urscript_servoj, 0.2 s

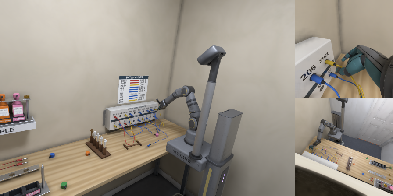R joints 15 30 8 104 83 -33 -3, 608 -164 200, 71 1 -70, 2 -100 1, 15, tips 13 20 105, 12 59 105, 5 36 62. Torso joints 579. Base. Camera -523 1115 777, 69 -67 -26, -67 -74 11
servoj([0.2607, 0.5179, 0.1316, 1.8099, 1.4426, -0.5714, -0.0479])
rq_move(207)
set_thumb([0.013, 0.020, 0.105])
set_index([0.012, 0.059, 0.105])
set_middle([0.005, 0.036, 0.062])
set_torso([0.579])
set_base([0.000, 0.000, 0.0000])

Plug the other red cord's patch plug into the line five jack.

servoj([0.3647, 0.3338, 0.1224, 2.0538, 0.9989, -0.3898, 0.2118])
rq_move(208)
set_thumb([0.013, 0.019, 0.105])
set_index([0.012, 0.058, 0.105])
set_base([0.000, 0.000, 0.0003])
